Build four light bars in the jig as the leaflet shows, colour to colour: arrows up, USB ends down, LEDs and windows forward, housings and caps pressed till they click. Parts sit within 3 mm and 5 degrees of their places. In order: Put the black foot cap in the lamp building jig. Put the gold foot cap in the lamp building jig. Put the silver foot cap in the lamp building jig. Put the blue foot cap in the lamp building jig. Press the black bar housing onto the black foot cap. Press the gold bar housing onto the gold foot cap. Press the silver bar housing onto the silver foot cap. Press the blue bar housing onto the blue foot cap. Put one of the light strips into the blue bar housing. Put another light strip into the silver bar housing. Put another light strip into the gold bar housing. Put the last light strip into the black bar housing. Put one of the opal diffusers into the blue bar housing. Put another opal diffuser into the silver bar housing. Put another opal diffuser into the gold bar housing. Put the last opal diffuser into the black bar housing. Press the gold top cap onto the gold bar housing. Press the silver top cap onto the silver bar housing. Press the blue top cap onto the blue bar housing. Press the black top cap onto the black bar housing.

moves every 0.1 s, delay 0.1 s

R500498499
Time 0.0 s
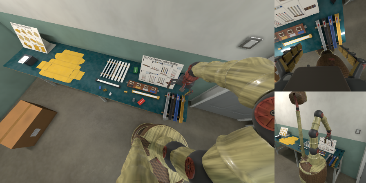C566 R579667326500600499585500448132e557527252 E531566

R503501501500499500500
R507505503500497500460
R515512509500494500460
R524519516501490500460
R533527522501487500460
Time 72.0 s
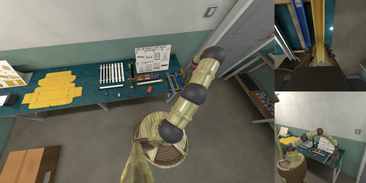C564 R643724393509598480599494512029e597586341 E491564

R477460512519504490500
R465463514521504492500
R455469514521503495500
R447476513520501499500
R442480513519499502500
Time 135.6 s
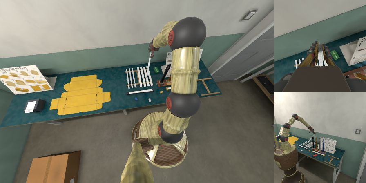C564 R540664450501575566598511486014e543545322 E491564

R530457494511503506500
R535453493512504506500
R540449490514504506500
R543448488514504505500
R545450487514504504500
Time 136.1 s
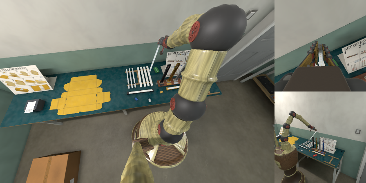C564 R558639446497557582595527484014e551533307 E491564

R545452488513504503500
R545454487512504502500
R546455486512504501500
R547455484512504500500
R548456483512504499500
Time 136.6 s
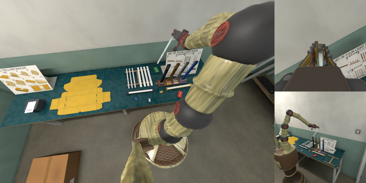C564 R582614440501536593592536486014e556527294 E491564

R548457482512504498500
R548459480512503498500
R548460479511503497500
R548461477511502495500
R547462475511501494500
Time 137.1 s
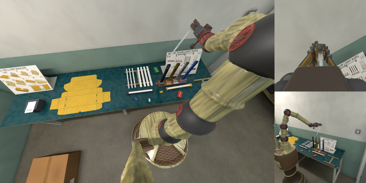C564 R608593430506516599593536488014e560525285 E491564

R548464473510500493500
R547469472509499490500
R543476470508496487500
R537487469507493485500
R530502471504491485500
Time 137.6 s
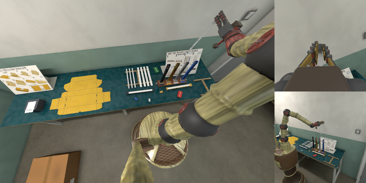C564 R633576416504498600598522496014e567525281 E491564

R520516476502491487500
R510524483500493490500
R502524490499494494500e521507509
R498517495499495497500
R497508497
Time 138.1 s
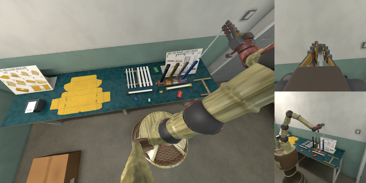C564 R642584405489495599599501511014e580530284 E491564

R498503498500499500500
hold
hold
hold
hold
hold
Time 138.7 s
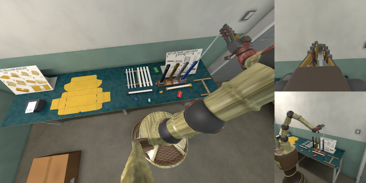C564 R642588405486496599599500514014e582531285 E491564

R497498498
hold
hold
R499498499
hold
R499499499
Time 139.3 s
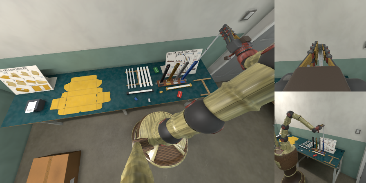C564 R642588405486496599599500514014e582531285 E491564

R498500499
R497501500
R497502501
R497502500
R498503499
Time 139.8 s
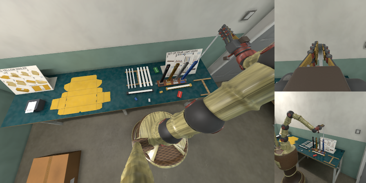C564 R641589406486496599599500514014e582531286 E491564

R498503498
R499503498
R499504499
R499504499
R499503499
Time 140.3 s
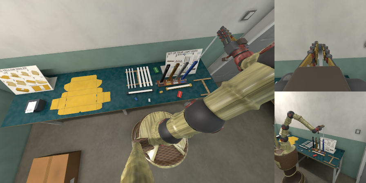C564 R641591406486496599599500514014e583532286 E491564

hold
hold
hold
hold
R499501499
R500506500
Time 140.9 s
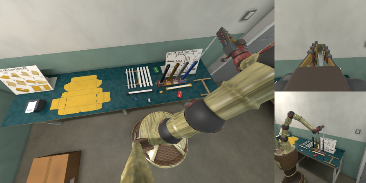C564 R641593406486496599599500514014e584533287 E491564

R501512501499499501500
R502518502
R503524503498500502500
R503528504
R503528503498500501500
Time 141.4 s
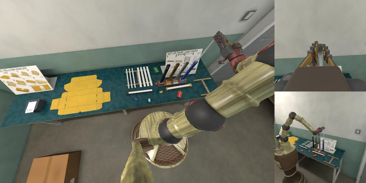C564 R642601407485497599599503515014e588536290 E491564

R502529502498500501500
R501526501
R500525500
R499522499
R499520498
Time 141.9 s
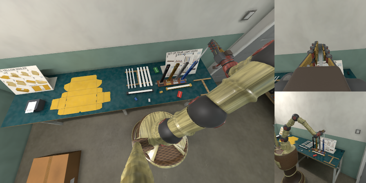C564 R644619409485499599599504515014e596544297 E491564

R498520497
R497522497
R497526496501500499500
R497528496502501499500
R498531496
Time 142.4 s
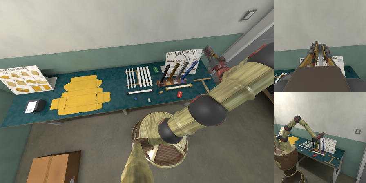C564 R643630408485499599599504515014e601549300 E491564

R497531497501501499500
R497532496
R497531496501501499500
R498528496501501499500
R497524497
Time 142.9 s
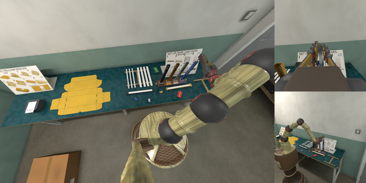C564 R642648407487497599599502513014e609560306 E491564

R498515497501499499500
R498509497501498499500
R499503498500498500500
hold
hold
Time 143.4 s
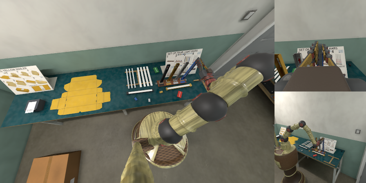C564 R641657406485496599599501515014e613566308 E491564

hold
R498498499
R497499499
hold
hold
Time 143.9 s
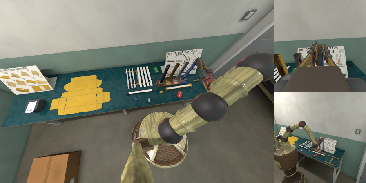C564 R641657406485496599599501515014e613566308 E491564

R499498499
hold
R499498499500500500514
hold
hold
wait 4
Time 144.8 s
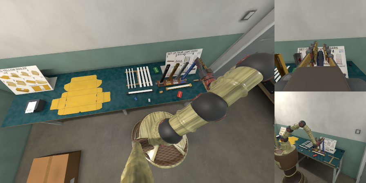C564 R641657406485496599599501515025e613566309 E491564

hold
hold
hold
R500496495
R500494492
R499490488
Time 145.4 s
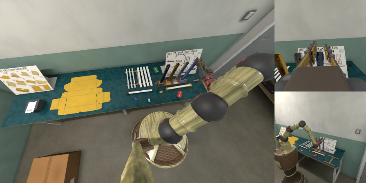C564 R641656405485496599599501515029e613566307 E491564

R497487486501500500497
R489481487501499500500
R478477491500498500500
R464473498498498501500
R454474505495498504500
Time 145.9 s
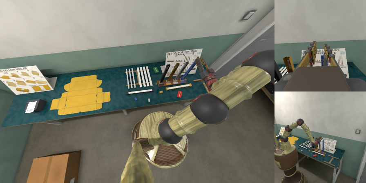C564 R635648400484496599599502516027e608559304 E491564

R449480514492500507500
R447488520489502510500
R445497524486504512500
R445503525483504512500
R444508524483504510500
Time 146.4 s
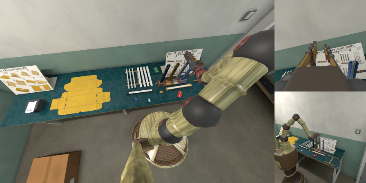C564 R608642410487513598597521510026e586543303 E491564

R444510523484503507500
R443512522485501504500
R443513521485500502500
R442516520485500501500
R442517519486499499500
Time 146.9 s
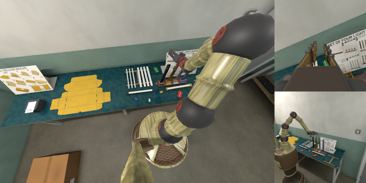C564 R578650423489540591595531498025e566536305 E491564

R443520519486498497500
R445522519486497496500
R446524519486497495500
R449525518486497493500
R460522515488498493500
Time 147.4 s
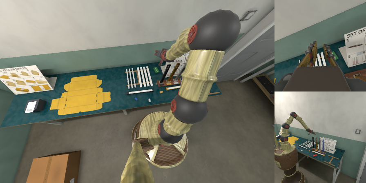C564 R549663434490563577597523494026e551537312 E491564

R472518511491499494500
R478515509493499495500
R479514509494498495500
R482510508495498496500
R489508504496499497500
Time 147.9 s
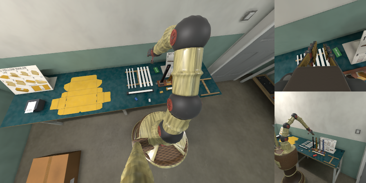C564 R534673441495576565599511494025e542544321 E491564

R493506502497500497500
R494506501498500497500
R493505502498500497500
R493506503497500498500
R494507504497499498500
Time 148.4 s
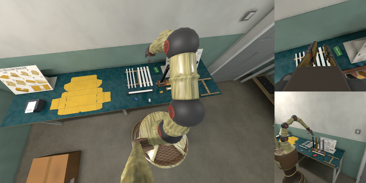C564 R530676443499580561600505494025e539552321 E491564

R494508503497499497500
R493505503498500497500
R493504502498500498500
R493505503497499498500
R485518507492498495500
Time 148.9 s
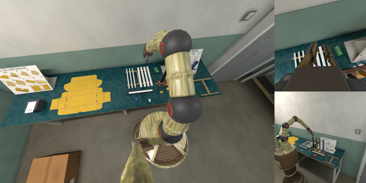C564 R526681445502583556600501495026e536556325 E491564

R474533512487497490500
R465544512483496489500
R462545507481495492500
R461542499481495497500
R459541493481496501500
